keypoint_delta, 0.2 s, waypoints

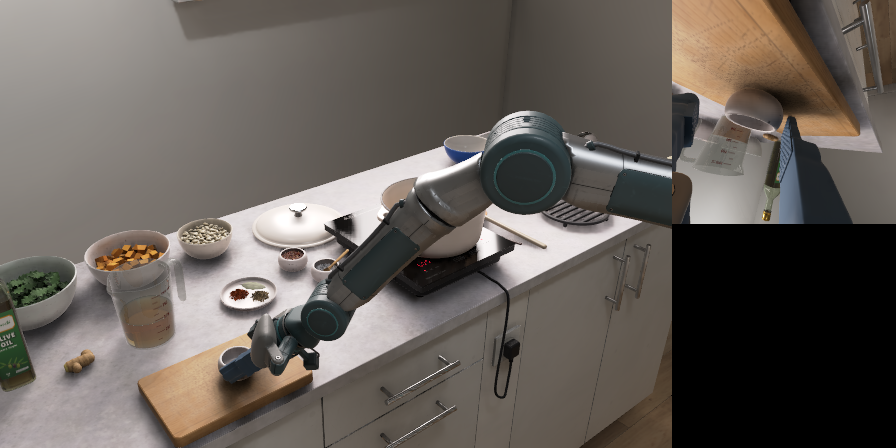R -205 751 877, -72 66 21, -29 0 -96, 90. Camera 808, -1 47 88, 100 3 0

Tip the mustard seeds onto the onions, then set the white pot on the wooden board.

R517470492
